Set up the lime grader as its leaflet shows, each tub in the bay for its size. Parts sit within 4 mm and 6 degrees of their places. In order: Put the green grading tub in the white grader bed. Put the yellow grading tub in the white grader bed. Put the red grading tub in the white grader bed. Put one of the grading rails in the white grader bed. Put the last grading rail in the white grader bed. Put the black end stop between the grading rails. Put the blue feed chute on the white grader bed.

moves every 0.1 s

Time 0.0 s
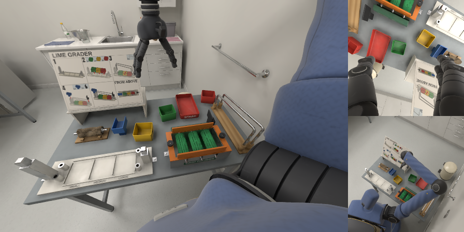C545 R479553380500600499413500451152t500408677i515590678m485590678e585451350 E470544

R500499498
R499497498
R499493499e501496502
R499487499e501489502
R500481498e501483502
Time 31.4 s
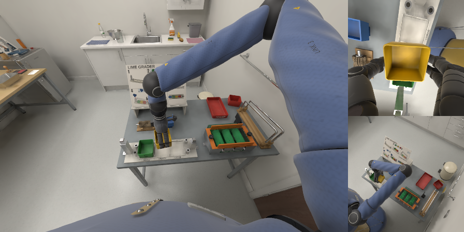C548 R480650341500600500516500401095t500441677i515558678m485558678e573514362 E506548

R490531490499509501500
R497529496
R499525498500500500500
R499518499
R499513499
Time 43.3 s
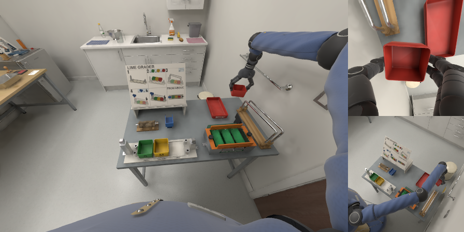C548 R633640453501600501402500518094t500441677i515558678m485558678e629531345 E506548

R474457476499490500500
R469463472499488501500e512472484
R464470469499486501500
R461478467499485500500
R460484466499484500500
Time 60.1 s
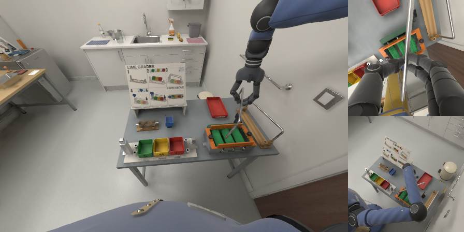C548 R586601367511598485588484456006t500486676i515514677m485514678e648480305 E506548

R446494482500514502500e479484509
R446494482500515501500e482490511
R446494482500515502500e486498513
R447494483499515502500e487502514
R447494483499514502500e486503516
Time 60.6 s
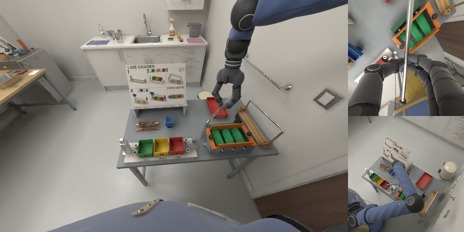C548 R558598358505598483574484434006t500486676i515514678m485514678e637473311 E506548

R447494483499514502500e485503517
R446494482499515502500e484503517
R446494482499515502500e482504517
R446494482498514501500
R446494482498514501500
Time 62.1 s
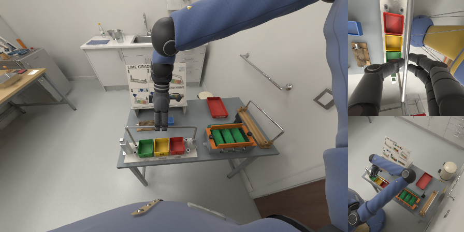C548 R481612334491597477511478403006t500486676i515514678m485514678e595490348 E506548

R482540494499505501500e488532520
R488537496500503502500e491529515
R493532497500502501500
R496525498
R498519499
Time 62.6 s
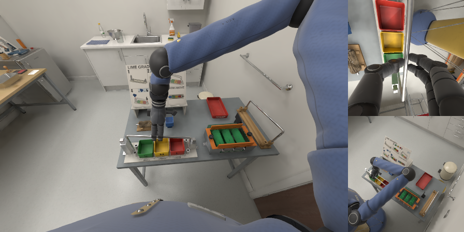C548 R477630332489596476507477403006t500486676i515514677m485514678e588504356 E506548

R499514498
R498507499
R498501499
hold
hold
hold
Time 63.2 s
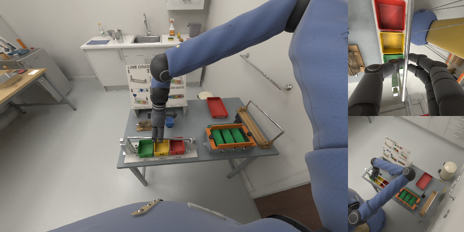C548 R477633332488596476507477403006t500486676i515514677m485514678e587507357 E506548

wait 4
R499500499
Rt500520491i500484493
hold
hold
R499499499t500521490i500485494
R499501499
R499503499500499500500
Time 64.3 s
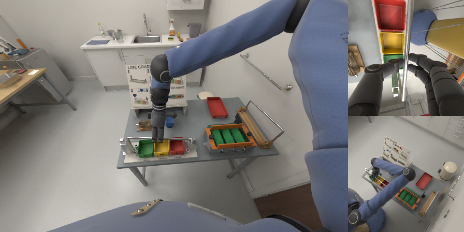C548 R477633332488596476507477403006t500486676i515514678m485514678e587508357 E506548

R499504499
R499504499
R499504499
R499504499
R499504499
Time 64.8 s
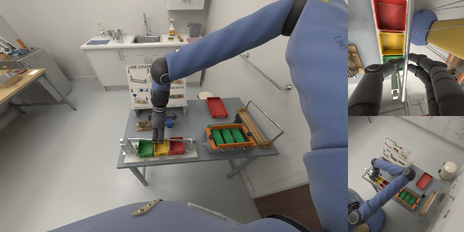C548 R477636332488596476508477403006t500486676i515514678m485514678e587510358 E506548

R499504499
R499504499
R499505499
R498505499
R498504499
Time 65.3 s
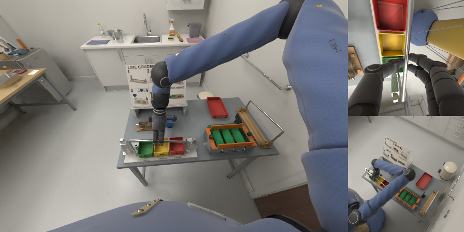C548 R477639332489596476508477403006t500486676i515514678m485514678e586512359 E506548

R499504500
R499504500
R499504499
R499504499
R499504499
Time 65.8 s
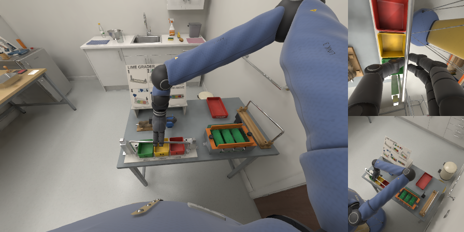C548 R477643332489596476508477403006t500486676i515514678m485514678e586514360 E506548

R499504499
R499504499
R499504499
R499504499
R499503499
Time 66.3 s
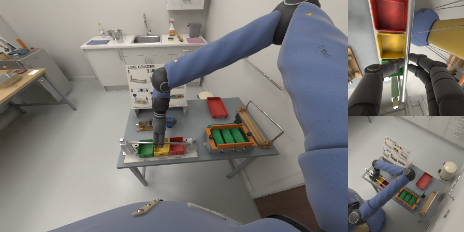C548 R477645332488596476508477403006t500486676i515514678m485514678e585516360 E506548

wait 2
Rt500511496i500492497m500491497
Rt500500501i500499500m500499500
R499501499t500498500i500501500m500501500
R499500499t500497500i500502500m500503500
Rt500497499i500504500m500504500
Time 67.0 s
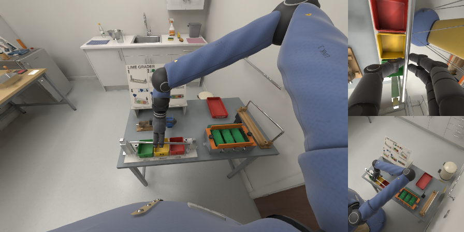C548 R477645332488596476508477403010t500483677i515516678m485516678e585517360 E506548

R499497499t500495500i500506500m500506500
R499490499t500495500m500504500
R501482499i500502500
R507476501500498500500
R515473504501496500500
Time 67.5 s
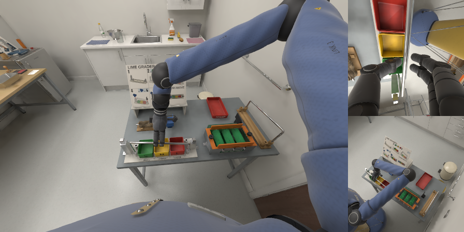C548 R478640332489596476509477403021t500478677i515521678m485521678e588512358 E506548

R529477508502492500500e526475484
R541482511502489500500
R546486514501488500500
R548489514501488499500
R548492514502487499500e534486480
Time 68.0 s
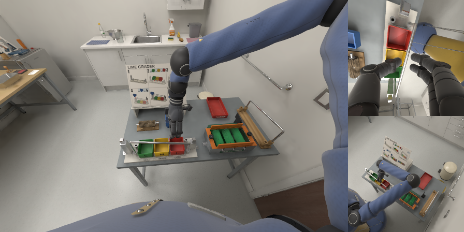C548 R500630339492597478527481406021t500478677i515521678m485521678e606501349 E506548

R548493514502487499500e533486479
R548494514502487499500e532489479
R548495514502487499500e531491479
R548495514501487499500e529491479
R549495514501487498500e527492479
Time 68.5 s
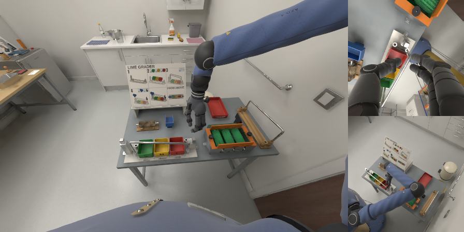C548 R527627347497598479550484415021t500478677i515521678m485521678e624495337 E506548

R549496514501487498500e526493479
R548496514501488499500e525494478
R548495515501488499500
R549495515502487498500
R549495515502487498500
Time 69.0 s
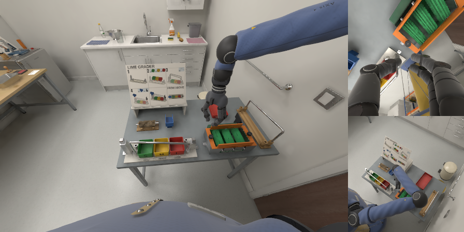C548 R554625355502598481568485429021t500478677i515521678m485521678e638492324 E506548

R548495514501487498500e519495480
R549496514500487498500e516495482
R548495515500487498500e516496482
R549495514501487498500e516498482
R549495514501487498500e514498483
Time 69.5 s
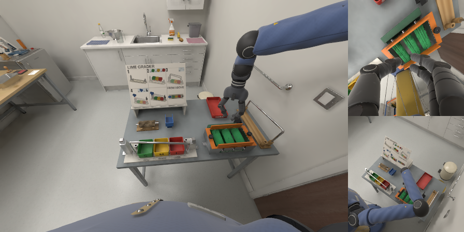C548 R581623363507598483583485447021t500478677i515521678m485521678e648490313 E506548

R549495515500487498500e512498485
R548495515500487498500e511499487
R548495515500487498500e510499488
R549495515500487498500e509499489
R549495515500487498500e508500490
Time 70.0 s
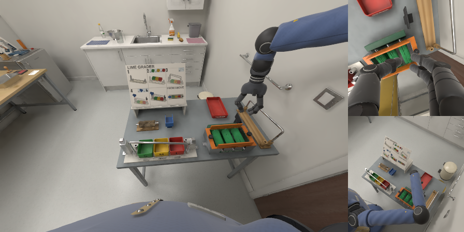C548 R608622372512598485594484469021t500478677i515521678m485521678e655489305 E506548

R549496514500487498500e507501491
R549496514500487497500
R548497515500487497500
R548498515499488498500
R546500514499488498500
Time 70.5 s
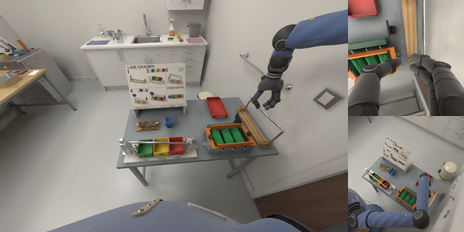C548 R635621380517598486598482492021t500478677i515521678m485521678e658489300 E506548

R542502513500489497500
R537504511500490497500e506513502
R531507509500492498500e507516503
R524510507500493498500e506516505
R514512505
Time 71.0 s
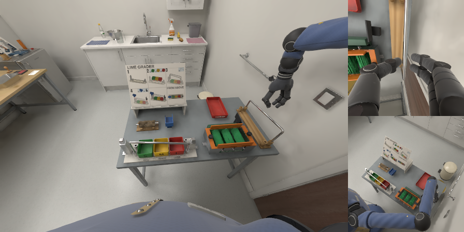C548 R654625386521597488598480509021t500478677i515521678m485521678e661495299 E506548

R505513502500498499500
R500507500
hold
hold
hold
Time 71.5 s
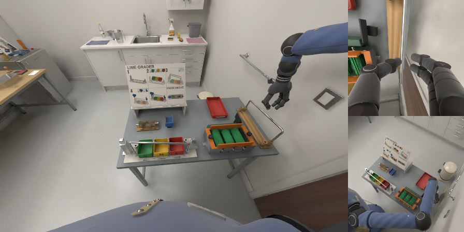C548 R656629386522597488597479511021t500478677i515521678m485521678e662497300 E506548

hold
R499508501
R499517502501501499500
R499523501e505523508
R498523500e509529505
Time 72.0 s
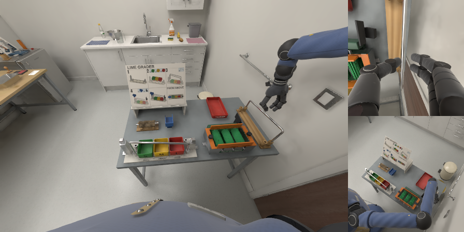C548 R656635387523597489597479510021t500478677i515521678m485521678e663502303 E506548

R499521499
R499517499
R498513499
R498509499
R499504499
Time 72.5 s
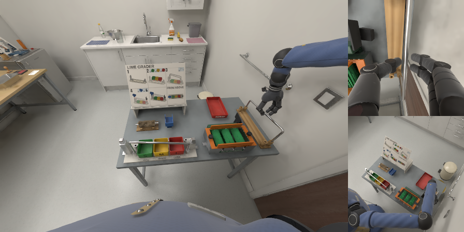C548 R656645387523597489597479510021t500478677i515521678m485521678e664508305 E506548

hold
hold
hold
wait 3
R499497499
hold
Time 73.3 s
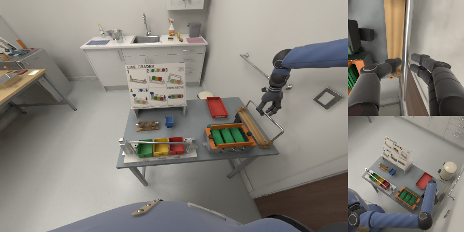C548 R656645387522597489597479510021t500478677i515521678m485521678e664509305 E506548

hold
hold
R500500497499500501500
R501501496
R500500497500500501500
hold
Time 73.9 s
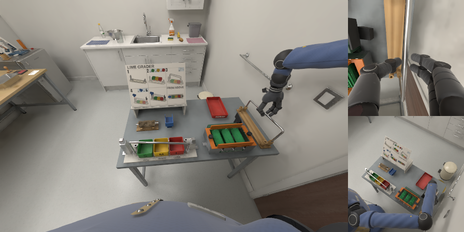C548 R657646386521597488597480510021t500478677i515521678m485521678e665509304 E506548

hold
hold
hold
R499499499
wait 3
R498497499t500505500i500495500m500494500
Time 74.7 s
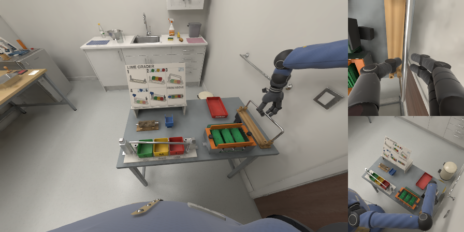C548 R657646386521597489597480510021t500478677i515521678m485521678e665509304 E506548

hold
Rt500505500i500495500m500494500
Rt500505500i500495500m500494500
Rt500505500i500495500m500494500
Rt500500499i500495500m500499499
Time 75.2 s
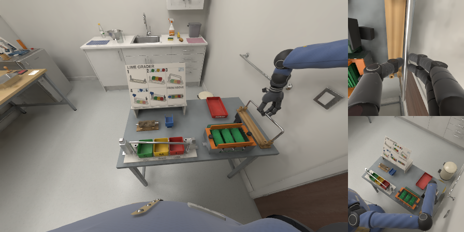C548 R656646386521597489597480510009t500483677i515515679m485514679e665509304 E506548

Rt500505498i500497499m500495498
Rt500513494i500492496m500489495
Rt500521490i500487493m500484493
Rt500522490i500485493m500483493
hold
Rm500483493
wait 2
R498493499
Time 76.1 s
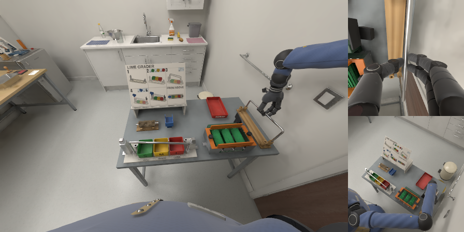C548 R656646386521597488597480510006t500485676i515513678m485513678e665509304 E506548

R498487499
R499480499
R499476499
R499469499
R498465499
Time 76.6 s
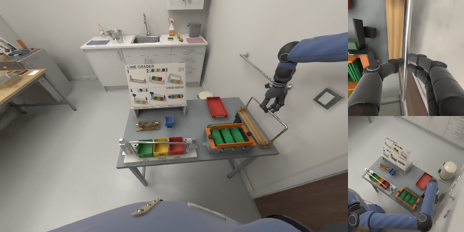C548 R656636386521597489597480510006t500485676i515513678m485513678e665505301 E506548

R494459498500501500500e495482496
R487457496499503500500
R476458494500506500500
R464462492500508501500
R456469490501510501500
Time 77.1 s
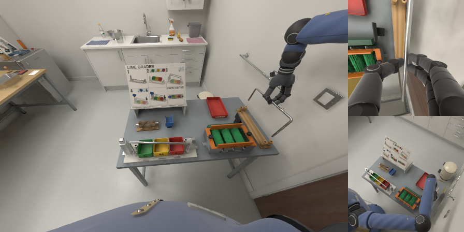C548 R649617385520597488598481504006t500485676i515513678m485513678e663495297 E506548

R450476489501512501500e485481506
R448483488500513501500e480476509
R445486488500513501500e483483510
R445491488500513502500e489494511
R446494487500513502500e490499512
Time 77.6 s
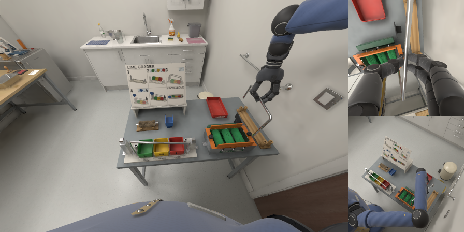C548 R623607379516598486597482482006t500485676i515513678m485513678e656485300 E506548

R446495487500513502500e490500513
R445496488500513501500e484491513
R444497488500513501500e478485514
R443497488500514502500e481490514
R444496487500514502500e486498515
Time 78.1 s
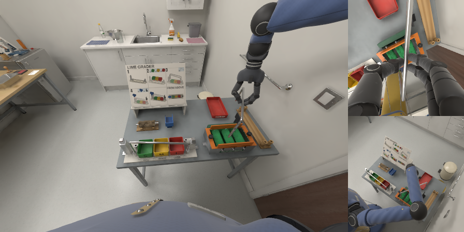C548 R594605373511598484590483460006t500485676i515513677m485513678e646480307 E506548

R445497487500513502500e487502516
R445498488500513502500e486504517
R445498487500513501500e485504518
R444497487499513501500e484504519
R443497487499514502500e483505520
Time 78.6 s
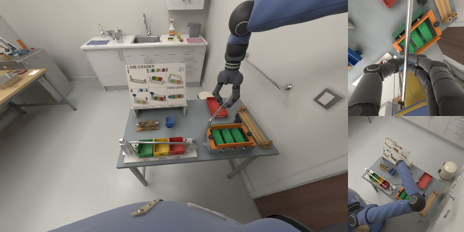C548 R562604366506598482576484437006t500485676i515513677m485513678e637479316 E506548

R444497488499514502500e482506520
R445497487499513501500e481506520
R445498487499513501500e479507521
R444498487499513501500e479507521
R444497487499513501500e478508521
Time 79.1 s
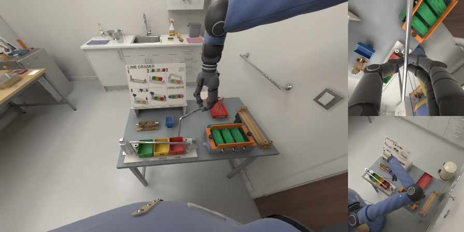C548 R537603360501598480560484422006t500485676i515513678m485513678e624480327 E506548

R444498487498514501500e477508521
R444499487498514501500e475510522
R444501487498513501500e474512523
R445505488498513501500e473515523
R446509488498513501500e472517523
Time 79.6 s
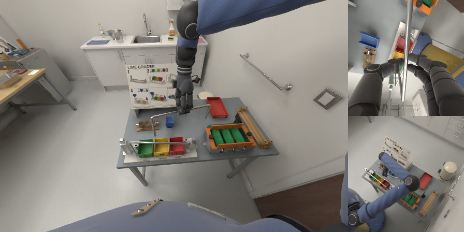C548 R505604354496597478537481409006t500485676i515513678m485513678e608484339 E506548

R447514488498513501500e471521524
R449519488498512501500e470525525
R455527489499510501500e472528524
R462532491499509501500e475531522
R472534493499507501500e482531519
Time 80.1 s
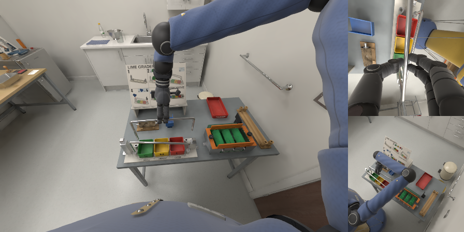C548 R481616348491597476519478404006t500485676i515513678m485513678e591496352 E506548

R482534495499504501500e487528515
R489530497500502501500
R494525498
R497519498
R498513499500501500500
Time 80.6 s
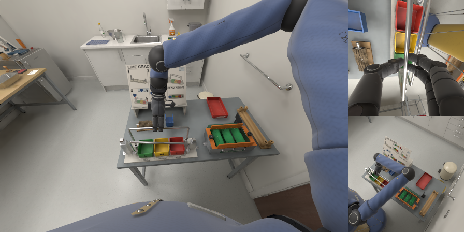C548 R476631347490596476515477404006t500485676i515513678m485513678e586507357 E506548

R498506499
R499501499
R499499499
hold
hold
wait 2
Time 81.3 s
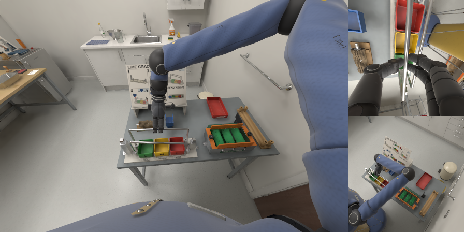C548 R475634347490596475514477404006t500485676i515513678m485513678e586509358 E506548

hold
hold
R499499499
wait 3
R499498498502499501500
R499498497503498501500
hold
R499499498501500500500
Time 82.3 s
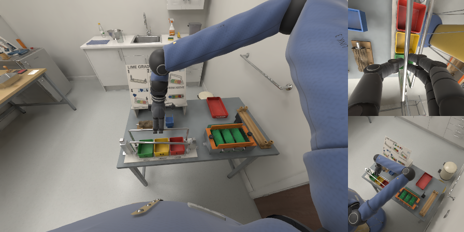C548 R475633346489597478516480403006t500485676i515513677m485513678e586508358 E506548

hold
hold
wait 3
R499499500
R499501501
R498503502
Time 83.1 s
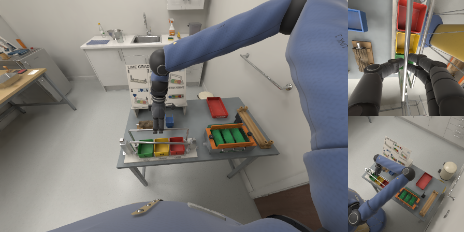C548 R476634347489597478516480403006t500485676i515513678m485513678e586509358 E506548

R498504501
R499504499
R499504499
R499505499
R499499499
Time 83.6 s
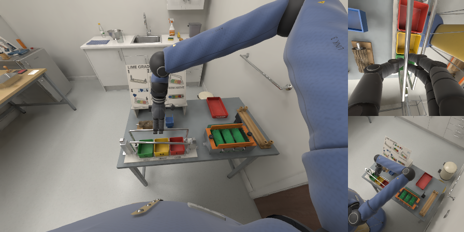C548 R475636348489597478516480403006t500485676i515514677m485513678e586510359 E506548

R499498499
hold
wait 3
R499500499
R499502499
R499504499
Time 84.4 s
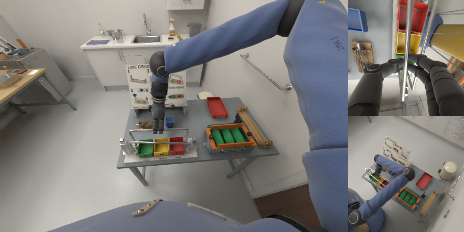C548 R475636347489597478516480403006t500485676i515514677m485513678e586510358 E506548

R499506499
R499499499
hold
hold
R499499499
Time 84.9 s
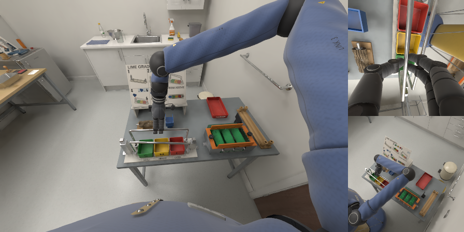C548 R475636347489597478516480403006t500485676i515514677m485513678e586510358 E506548

hold
hold
R499496499
R499492499
R499492499
R499495499
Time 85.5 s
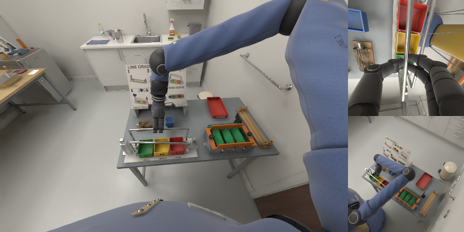C548 R475634347489597478516480403006t500485676i515514677m485513678e586509358 E506548

hold
hold
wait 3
R499499498
R499500497
R499502496
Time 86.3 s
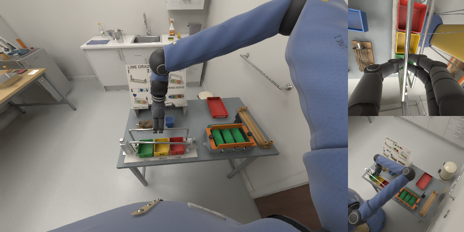C548 R475634347489597478516480403006t500485676i515514677m485513678e586509358 E506548

R500503496
R499504498
R499504499
R499504499
R499504499
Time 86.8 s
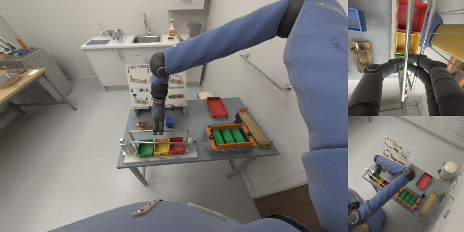C548 R475636346489597478516480403006t500485676i515514677m485513678e586511359 E506548

R500505499
R500506499
R499505499
R498504499
R498503499
